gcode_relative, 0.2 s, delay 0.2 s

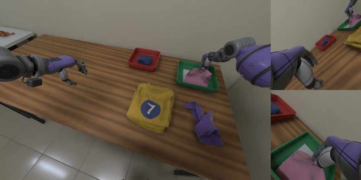R 647 -392 91, -3 0 -100, 100 -9 -3, 0, tips 18 44 124, 22 57 127, 2 48 125, -11 42 119. L 499 247 178, 20 -11 -97, -85 48 -23, 49, tips 15 -15 124, 21 -79 125, 4 -79 125, -13 -79 121. Base. Head 0 52. Camera 168 0 506, 62 0 -78, 0 -100 0

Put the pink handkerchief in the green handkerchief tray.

T1 G91 G1 X1.3 Y-1.1 Z-1.6 A0.1 B-0.1 C-0.2 S0.0
T2 G91 G1 X0.0 Y0.0 Z0.0 A0.0 B0.0 C0.0 S49.1
